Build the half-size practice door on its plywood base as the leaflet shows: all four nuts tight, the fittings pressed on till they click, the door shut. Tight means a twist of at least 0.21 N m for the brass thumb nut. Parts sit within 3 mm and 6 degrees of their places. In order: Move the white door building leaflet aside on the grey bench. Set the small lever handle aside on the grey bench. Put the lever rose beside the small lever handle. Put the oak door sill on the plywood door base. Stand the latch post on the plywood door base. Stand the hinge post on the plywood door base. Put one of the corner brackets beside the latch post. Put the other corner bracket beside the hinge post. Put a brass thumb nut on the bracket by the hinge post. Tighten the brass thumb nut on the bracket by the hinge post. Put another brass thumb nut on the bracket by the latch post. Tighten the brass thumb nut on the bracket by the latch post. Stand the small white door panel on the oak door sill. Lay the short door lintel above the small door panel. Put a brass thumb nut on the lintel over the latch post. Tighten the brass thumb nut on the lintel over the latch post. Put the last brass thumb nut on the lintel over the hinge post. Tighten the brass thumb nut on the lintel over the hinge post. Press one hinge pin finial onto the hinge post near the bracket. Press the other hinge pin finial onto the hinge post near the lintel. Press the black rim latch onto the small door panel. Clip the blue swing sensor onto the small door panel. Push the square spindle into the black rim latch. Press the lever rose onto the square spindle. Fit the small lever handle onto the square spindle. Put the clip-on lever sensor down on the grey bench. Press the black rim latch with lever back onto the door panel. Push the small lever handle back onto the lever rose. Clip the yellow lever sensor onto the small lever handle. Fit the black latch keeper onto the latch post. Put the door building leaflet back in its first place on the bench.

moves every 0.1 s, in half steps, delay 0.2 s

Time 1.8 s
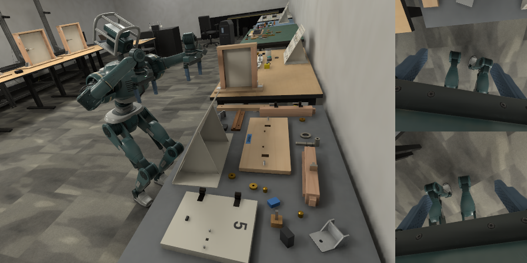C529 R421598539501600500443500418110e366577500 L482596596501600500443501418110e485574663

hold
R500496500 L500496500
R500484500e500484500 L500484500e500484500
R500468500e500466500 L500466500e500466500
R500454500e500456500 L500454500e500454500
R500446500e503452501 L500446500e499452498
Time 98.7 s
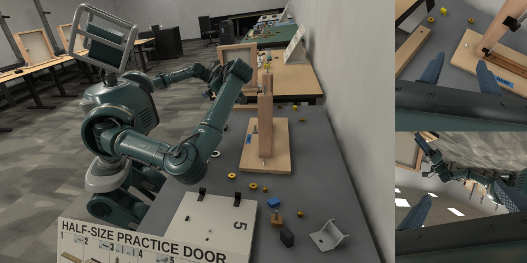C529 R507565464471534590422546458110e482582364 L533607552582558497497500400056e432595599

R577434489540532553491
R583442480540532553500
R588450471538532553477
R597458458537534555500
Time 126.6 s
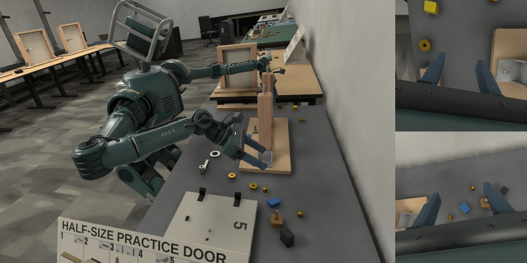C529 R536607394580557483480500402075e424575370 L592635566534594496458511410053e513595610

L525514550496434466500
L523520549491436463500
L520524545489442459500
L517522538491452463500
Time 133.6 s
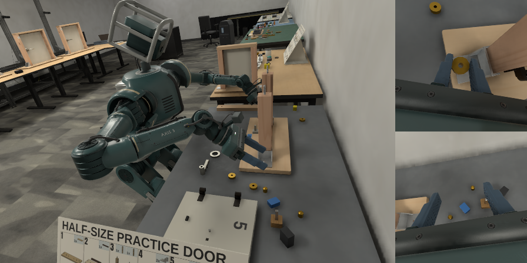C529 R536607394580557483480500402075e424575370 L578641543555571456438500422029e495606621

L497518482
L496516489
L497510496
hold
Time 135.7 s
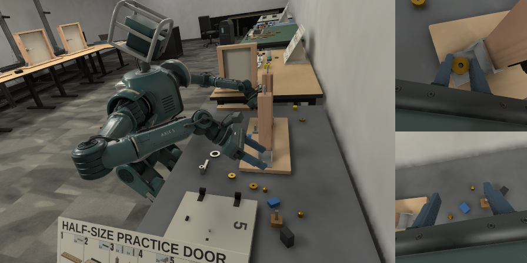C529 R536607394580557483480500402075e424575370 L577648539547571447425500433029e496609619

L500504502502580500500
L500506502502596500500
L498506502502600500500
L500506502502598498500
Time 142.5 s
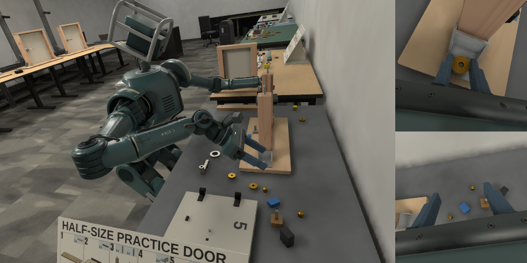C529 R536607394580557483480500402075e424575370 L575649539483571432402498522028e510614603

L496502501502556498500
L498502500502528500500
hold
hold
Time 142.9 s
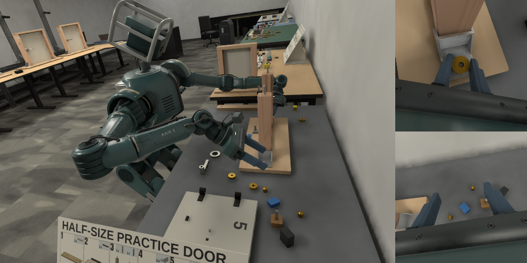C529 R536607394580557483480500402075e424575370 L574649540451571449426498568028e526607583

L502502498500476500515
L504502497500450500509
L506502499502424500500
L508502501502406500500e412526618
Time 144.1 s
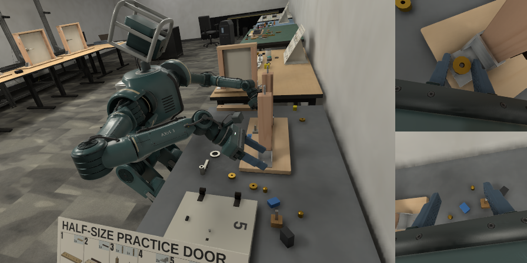C529 R536607394580557483480500402075e424575370 L577650539543572445421501439037e497609618

L505500507500428500500
L505500507500434500500
L503498504500464498485
L500500500500512498500
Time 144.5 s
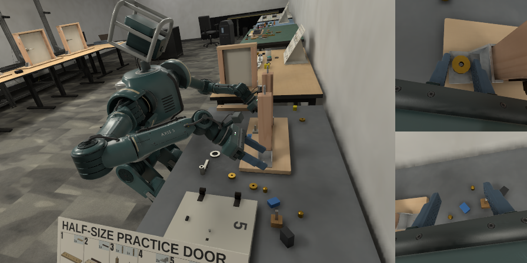C529 R536607394580557483480500402075e424575370 L577649540565571473462500408037e494619614

L500502498500550500500
L499502496502568502500
L497502496502572502500
L498502498500572500492
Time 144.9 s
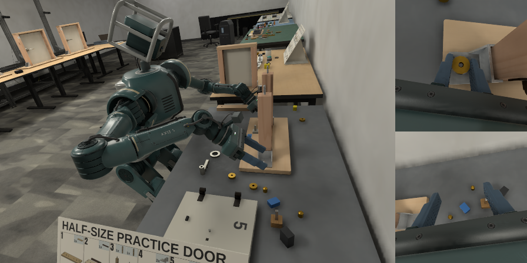C529 R536607394580557483480500402075e424575370 L577649540561571464449500414028e494618615

L498502498500570500500
L498502498500566500500
L498502500502572500500
L496504501502586500500
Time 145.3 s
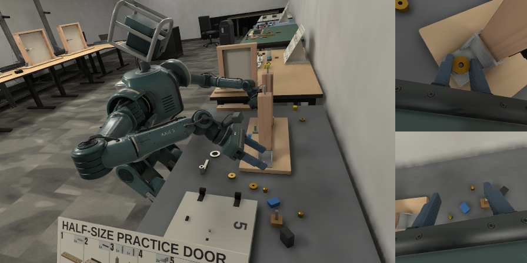C529 R536607394580557483480500402075e424575370 L576649539534571438412499452028e497610618

L496504501500600500500
L494504501500604500500
L494504501500600500500e598472389
L496504503500584500500
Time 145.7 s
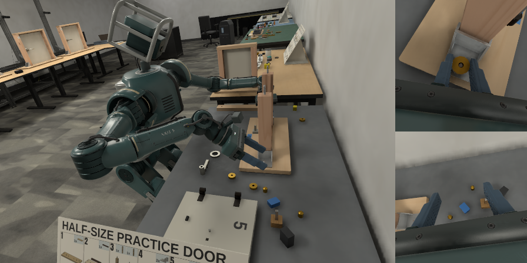C529 R536607394580557483480500402075e424575370 L575649539487571431401499517028e509614605

L496504503500562500514
L500504500500516500509
L504504499502468500500
L506500501500430498500
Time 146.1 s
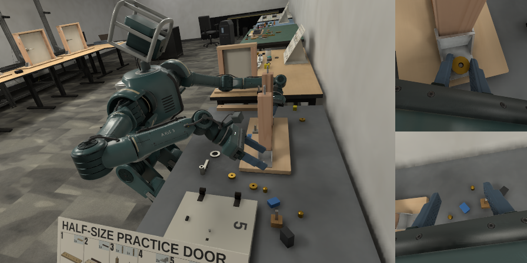C529 R536607394580557483480500402075e424575370 L574649539453571447424498565033e526608584

L508498501500408498500e414526617
L508498501500396500500e402506620
L509498502498392500500
L509496502498402498500
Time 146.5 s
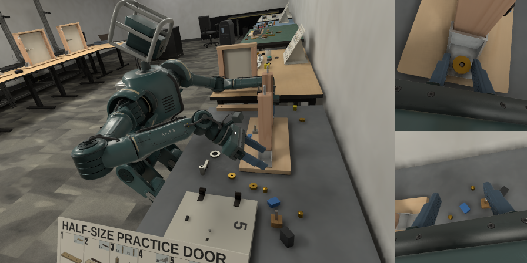C529 R536607394580557483480500402075e424575370 L575650539488572432401499517037e514613600

L506496501498418498500
L502498502498428500500
L502500502498430500500e472512513
L502500502498430500500e476546492
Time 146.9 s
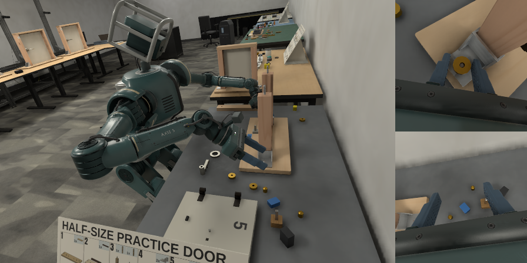C529 R536607394580557483480500402075e424575370 L577650539534572440413500451037e499609617

L505502503498428500500
L505498507500428498500
L505498507500434498500
L503500506500456500485
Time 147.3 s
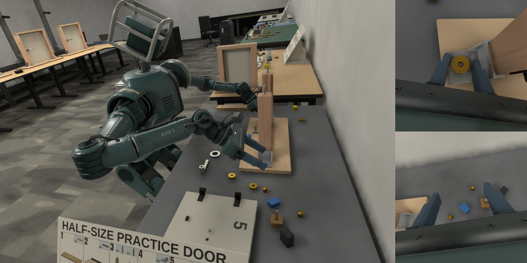C529 R536607394580557483480500402075e424575370 L577650540560571464449500414037e494615617

L502500502500502500500
L500502498500544500500
L497502496500564500500
L497502496502570502500
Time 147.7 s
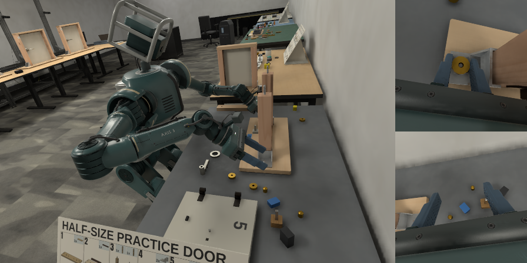C529 R536607394580557483480500402075e424575370 L577649540566571473463500407029e495622612

L498502498502570500500
L498502498500570500490
L498502500500568500500
L498502500502568500500
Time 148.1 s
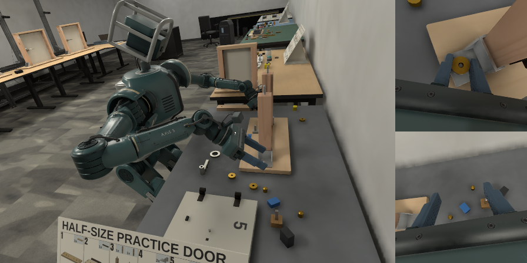C529 R536607394580557483480500402075e424575370 L577649539543571445422499438029e496610618

L498502500502580500500
L496504501500596500500
L494504501500604500500
L494504501500604500500e596478389
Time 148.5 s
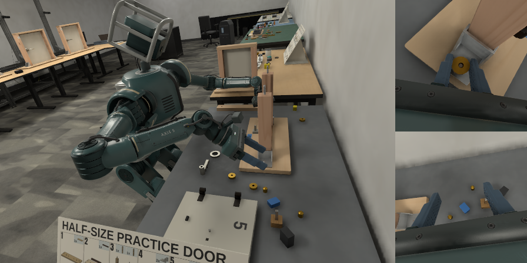C529 R536607394580557483480500402075e424575370 L575649539505572430400499491029e503613612

L494504503500590500500
L496504503500570498500
L498504502500544500500
L500504502500520500500
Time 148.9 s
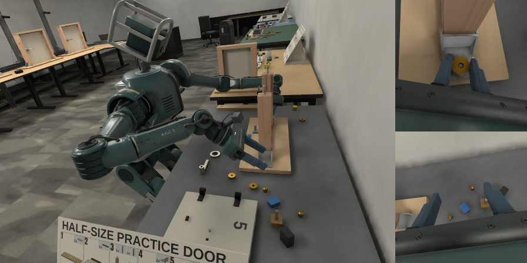C529 R536607394580557483480500402075e424575370 L574649539458571443418498558029e522610590

hold
hold
L502504500500476498514
L504504497500450498508
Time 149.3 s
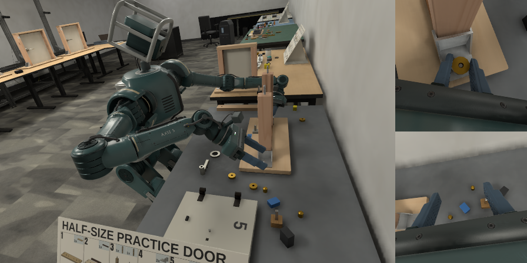C529 R536607394580557483480500402075e424575370 L574649539451571450427498569029e527607581

L506502499500424500500e432530604
L510498500500406500500
L509498502500396500500
L509498502500392500500
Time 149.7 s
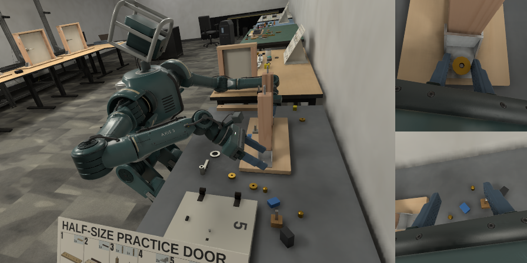C529 R536607394580557483480500402075e424575370 L575650539476572435406499533037e519612594

L509496502498404498500
L507496503496420499500
L505498503498430500500
L500500502498432500500e479496516
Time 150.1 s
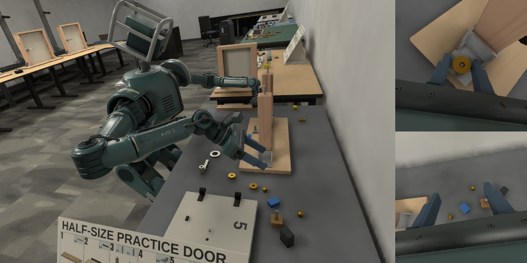C529 R536607394580557483480500402075e424575370 L576650539527572436407500462037e501610615

L500500500498432500500e481534495
L505500503498430500500
L505500507500430500500
L505498507500436498500
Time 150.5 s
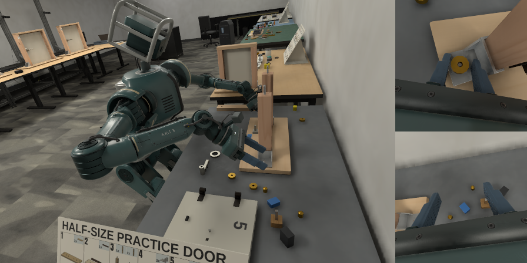C529 R536607394580557483480500402075e424575370 L577650539555571456437500422037e495611618

L503500506500454498485
L502500502500498500500
L499500496500540502500
L499500496500562500500
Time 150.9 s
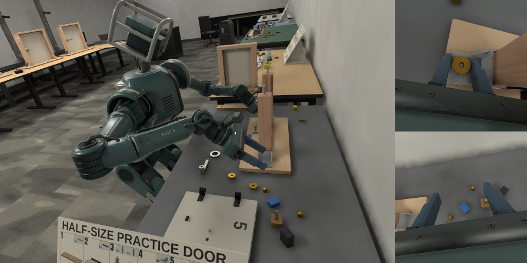C529 R536607394580557483480500402075e424575370 L577649540568570479471500404030e496621612

L497500496500570500500
L497500496502572500500
L498500498502568500490
L498500498500566498500
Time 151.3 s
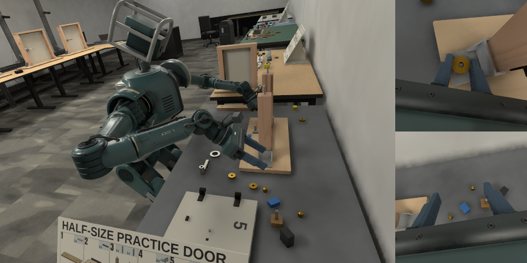C529 R536607394580557483480500402075e424575370 L577650539551571452431499427029e495611618

L498500498500568498500
L498500498502580500500
L496502499502594500500
L494502499500602498500
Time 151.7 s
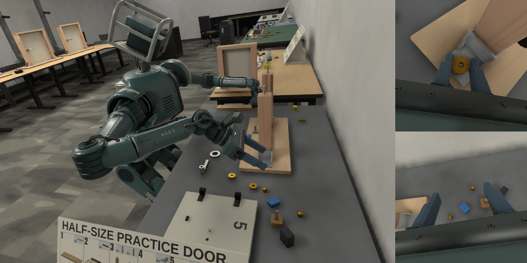C529 R536607394580557483480500402075e424575370 L576649539519571433404499472029e500610616

L494504501500602500500e596484391
L494502501500592500500
L496502503500572500500
L498502500500534500515
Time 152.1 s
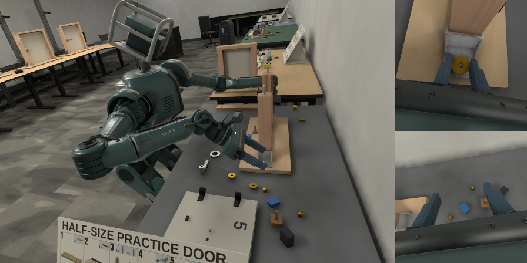C529 R536607394580557483480500402075e424575370 L574649539467571438411498545029e517612596

L502502500500486498508
L506502499502444498500
L508502501502414500500e421526612
L508500501500400500500
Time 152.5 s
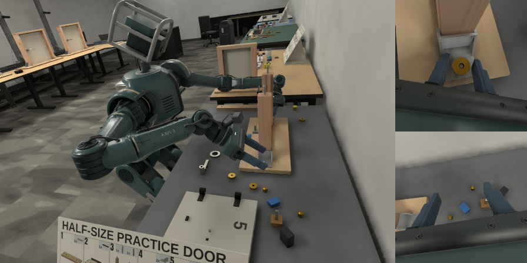C529 R536607394580557483480500402075e424575370 L574649539460571442417499555037e524609586

L509498502498394500500
L509496502498396500500
L507496503498410500500
L504498501498424498500
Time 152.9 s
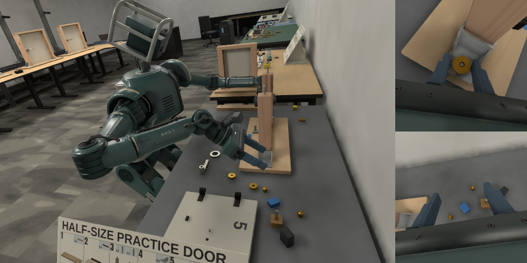C529 R536607394580557483480500402075e424575370 L576650539509572431401499486037e507612609

L502500502500432498500
L502500502498434500500e481516506
L502500502498432500500e483552485
L503502506500428500500
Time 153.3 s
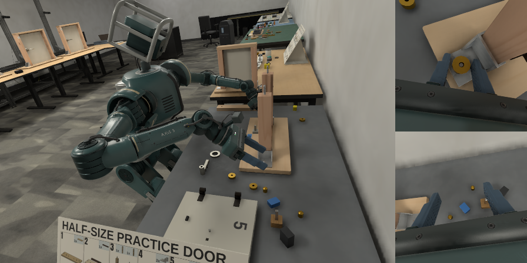C529 R536607394580557483480500402075e424575370 L577649539546571447424501435037e497607619

L505498507500432500500
L505498507500438500485
L503500504500474500500
L500500498500522500500
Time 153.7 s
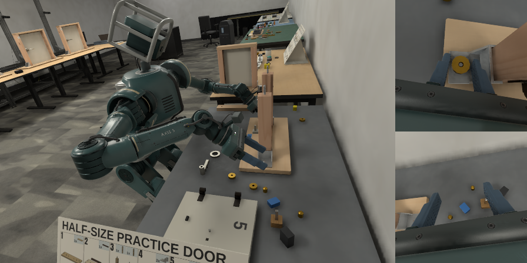C529 R536607394580557483480500402075e424575370 L577649540566571475464500407037e495618614

L500502498500554500500
L497502496500568500500
L497498496500572500500
L498498498500570500500
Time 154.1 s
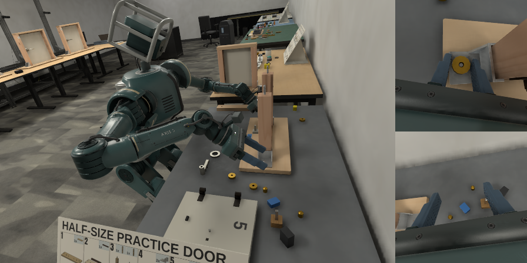C529 R536607394580557483480500402075e424575370 L577650540560571463448500415030e495616615

L498498498500568500500
L498498498500566500500
L498498498500572500492
L496500499500588500500
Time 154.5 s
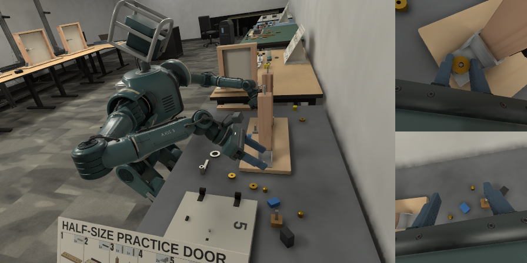C529 R536607394580557483480500402075e424575370 L576650539533572438412499453029e497609618

L496500501500600500500
L494502501500604500500e595494397
L494502501500600498500
L496500501500584498500
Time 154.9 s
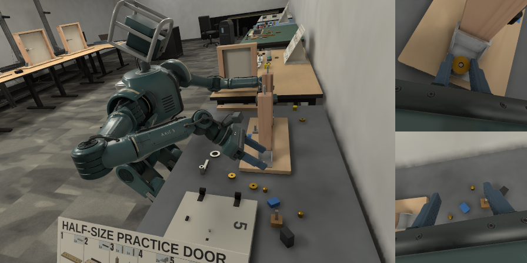C529 R536607394580557483480500402075e424575370 L575650539486571431402498518029e509613605

L496500503500562500500
L498500500500534500500
hold
hold
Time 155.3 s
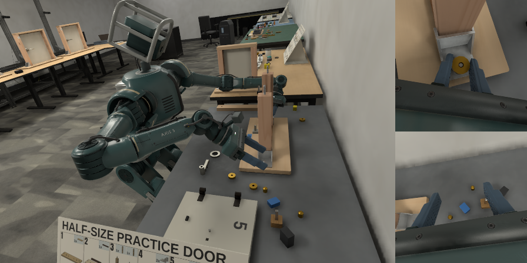C529 R536607394580557483480500402075e424575370 L574649540452571449426498567028e526608583

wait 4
L500500498
hold
hold
L502500498500478498514
L503500495500450498508e457524577
L506500497500424500500
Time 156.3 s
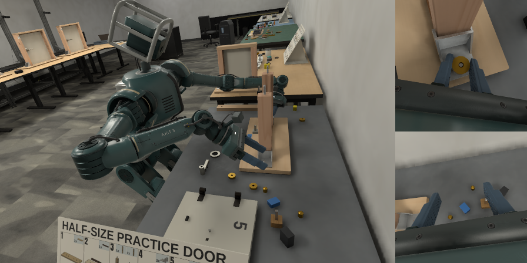C529 R536607394580557483480500402075e424575370 L574649540452571449426498567028e527607581

L506500501498406500500
L507498503498396500500
L509498504500394500500e411482602
L507496503498404500500e433466577
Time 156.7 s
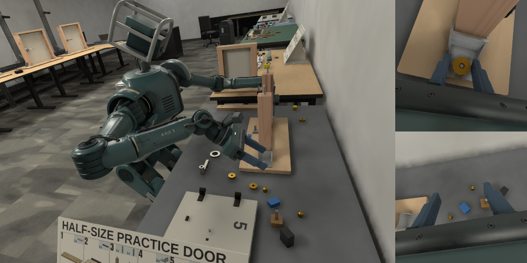C529 R536607394580557483480500402075e424575370 L575650539489572431401499515036e514612601

L504496501498420500500
L502498502498432500500
L502500502498436500500e478500514
L500500500498434500500e479536496
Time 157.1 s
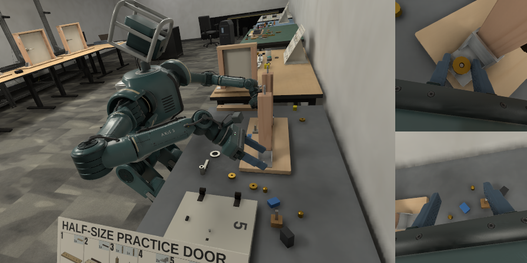C529 R536607394580557483480500402075e424575370 L577649539535572440413500451036e499607618

L503500504500430500500
L505500507500430500500e496562468
L505500507500434498500e505564458
L503500506500450498485
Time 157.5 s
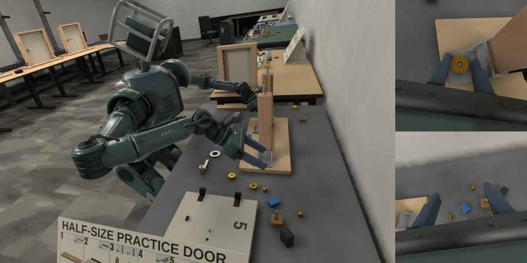C529 R536607394580557483480500402075e424575370 L577649540560571463447500415036e495612618

L502498502500492500500
L500500498500536500500
L497502494500562500500
L497502494500570502500
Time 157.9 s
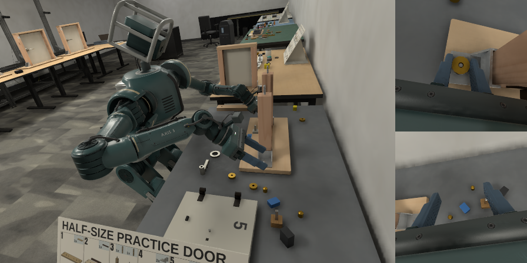C529 R536607394580557483480500402075e424575370 L577649540566571475465500406029e496621612

L497502496500570502500
L497502496500568500490
L498502498500566500500
L498502498502564500500
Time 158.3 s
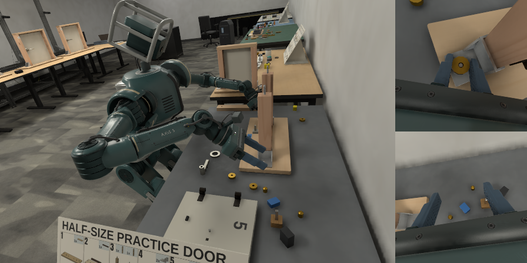C529 R536607394580557483480500402075e424575370 L577649539545571446423499436029e496609619

L498502498502574500500
L496504499502592500500
L494504499500602500500
L494504499500602500500e596486393
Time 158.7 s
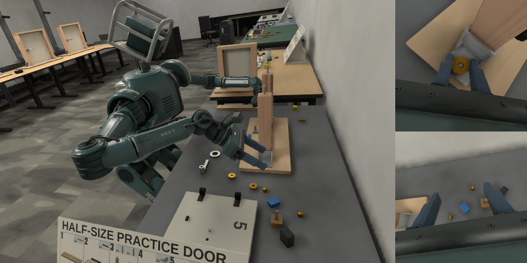C529 R536607394580557483480500402075e424575370 L576649539509572431401499485029e502611613

L494504501500594500500
L496504501502578500500
L498504500502546500514
L500504498502496498508
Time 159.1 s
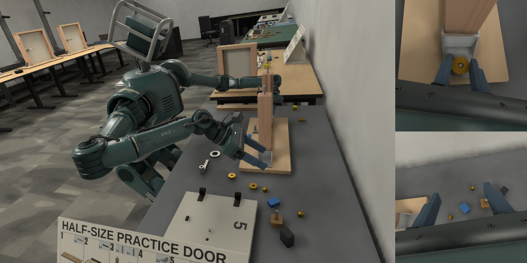C529 R536607394580557483480500402075e424575370 L574649539460571442416498555029e521610592

L502504498502450498500
L506502501502418500500e427526611
L511498502500402500500
L509498502500394500500
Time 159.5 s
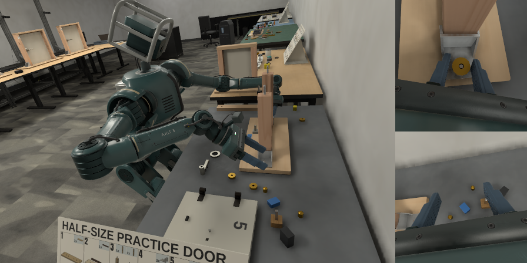C529 R536607394580557483480500402075e424575370 L574650539468572438411499545037e522610590

L509498502498394500500
L507496503498408500500
L505496503498424500500
L502498502498434498500
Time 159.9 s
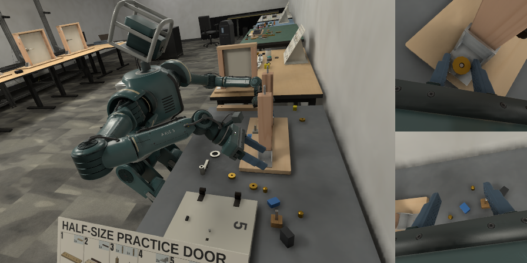C529 R536607394580557483480500402075e424575370 L576650539519572433404500471037e503610613

L500500500498436500500e479504510
L502500502498434500500e482540491
L505502505500432500500
L505502507500432500500
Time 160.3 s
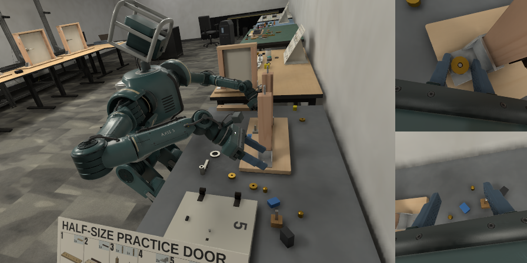C529 R536607394580557483480500402075e424575370 L577649539550571451430500429037e497607619

L505498507500436498500
L503498506500458498485
L500500500500504500500
L499500496500542502500
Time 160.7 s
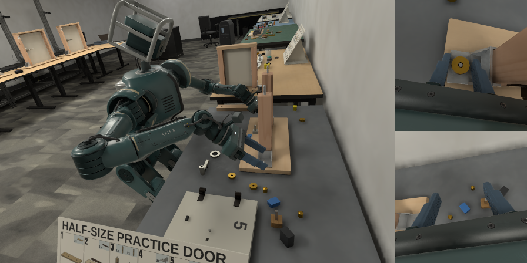C529 R536607394580557483480500402075e424575370 L577649540568570478469500405037e496618613

L497502494500562500500
L497502494500568500500
L495502497500568500500
L497500496500566500490
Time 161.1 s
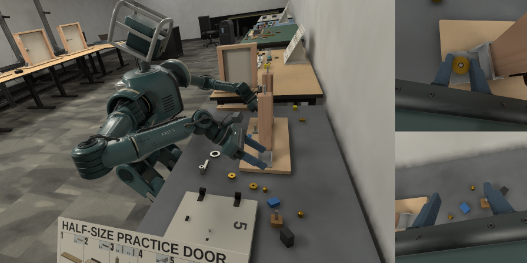C529 R536607394580557483480500402075e424575370 L577649540557571458441500419029e495613617

L498500498500566500500
L498500498500566500500
L498502498502576500500
L496502499502592500500
